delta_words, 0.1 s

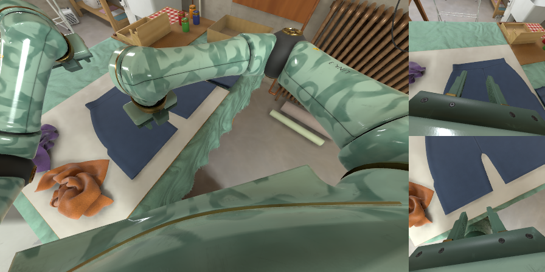R -144 349 246, -21 95 23, 75 1 66, 44. L -407 278 427, -41 67 62, 84 1 55, 44. Base. Head -16 61. Camera 1367, 0 88 48, 100 0 0

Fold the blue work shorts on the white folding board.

R down 1 L left 36 down 33 near 11 tipnear 4 ccw 4 tipright 3 B500500500
